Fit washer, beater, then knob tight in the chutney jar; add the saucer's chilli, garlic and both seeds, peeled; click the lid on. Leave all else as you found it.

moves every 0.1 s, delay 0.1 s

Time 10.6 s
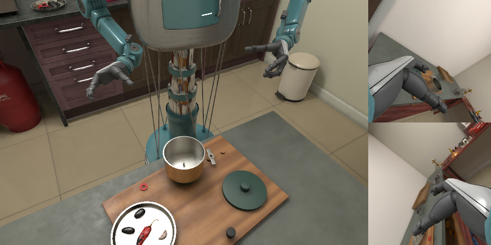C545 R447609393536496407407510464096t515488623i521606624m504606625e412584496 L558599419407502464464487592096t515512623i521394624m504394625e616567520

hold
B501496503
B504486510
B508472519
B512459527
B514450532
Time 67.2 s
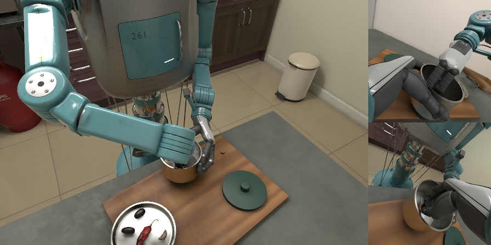C545 R498642353500600499531501595014t516533624i524563625m506563625e429580349 L502640354435534432428501569096t515523617i522396625m505401627e517627476

R501500500500552500500
R501500500500549500500e464496499
R501500500500546499500e472500501
R501500500501544499500
R501500500501543499500
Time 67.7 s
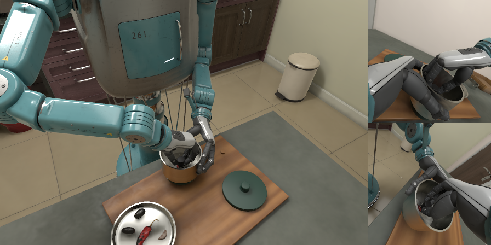C545 R498642354499600499595501532014t516533624i523562625m506562624e407580348 L503640354435534432428501569096t516523617i522396625m505401627e517627476

R502500500500543500500t500524490i498487495m500490496
R502500500500546500500
R502500499500550499500
R501500499499553500500
R501500499499555500500
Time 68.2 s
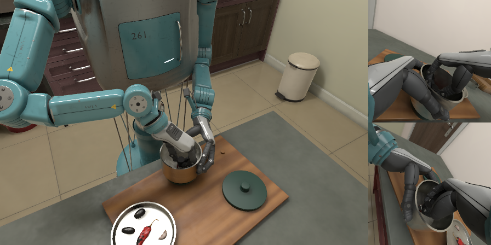C545 R499642354500600501587500450014t514533624i523561625m506562625e405591354 L503640354435534432428501569096t516523618i522396625m505401627e517627476

R501500498499555500500
R501500498500554501500e547521522
R500499499500547501500
R500499500499534501500
R501500501500525501500t504525491i498489497e526489496
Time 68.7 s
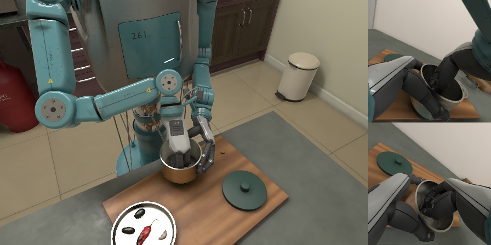C545 R499642354501600500509500400014t513532624i523561625m506563625e425605365 L502640354435534432428501569096t516523618i522396625m505401627e517626476

R501500501501521501500e525461471
R500500499500521501500e525454470
R499499498500518501500e520466482
hold
Rt506525490m500488495
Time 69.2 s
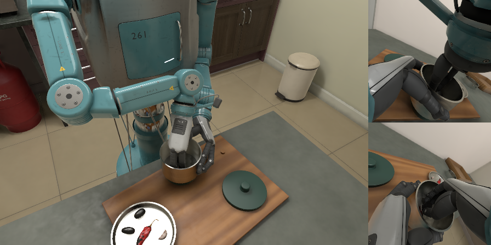C545 R499642354501600499468500405014t512533624i523561625m506563625e438591357 L502640354435534432428501569096t516523618i522396625m505401627e517627476

Rt506523492i499490496m500489496
Rt505518494i499493497m500492497
Rt502510497i499496498m500496498
Rt499501500i499500500m500499500
Rt499499500i499501500m500501500
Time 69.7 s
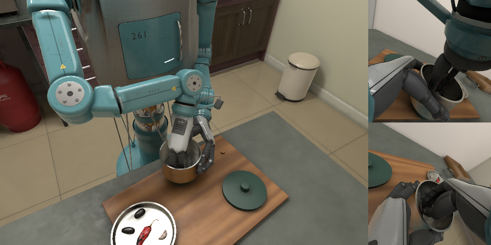C545 R499641354500600500467500406015t513532624i524561625m506563625e438590356 L502640354435534432428501569096t516523618i522396625m505401627e517627476

R500500500t499499500i500501500m500502500
Rt500499499i500502500m500502499
Rt500499499i500503500m500503500
Rt501495499i500504500m500504500
Rt502496500m500502500
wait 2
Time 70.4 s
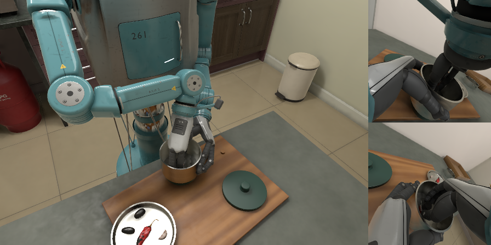C545 R499641354500600500467500406026t514526624i523567625m506568625e438590356 L502640354435534432428501569096t516523618i522396625m505401627e517627476

R500500500500490500500e496488491
R500500500500470500500m501500501e482476481
R499500499500453500500i501501500
R499500500501447500500t501501500
R499500500501446500500m500501500
